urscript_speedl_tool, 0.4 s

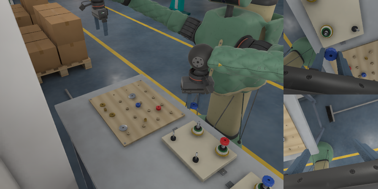R -238 406 1179, 0 100 0, -51 0 86, 110. L 189 532 651, -1 100 1, -100 -1 1, 30. Camera 1497, -2 59 81, 100 3 0

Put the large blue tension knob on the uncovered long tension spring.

speedl(in_tool([0.002, -0.003, 0.000, -0.01, 0.00, 0.00]), a=5) # right
rq_move(0) # right
speedl(in_tool([0.060, -0.044, -0.014, 0.00, 0.01, -0.25]), a=5) # left
rq_move(208) # left
